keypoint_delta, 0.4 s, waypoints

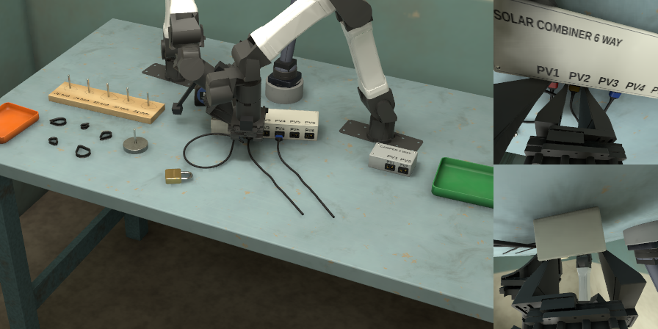R -23 1045 1734, 79 60 -7, 8 1 100, 70. L 17 1066 1680, 1 99 11, 100 0 -10, 23. Camera 1885, 0 57 82, 100 -1 0

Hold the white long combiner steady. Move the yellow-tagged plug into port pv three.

R500500500501500510499500489 L499500500484500501516500498
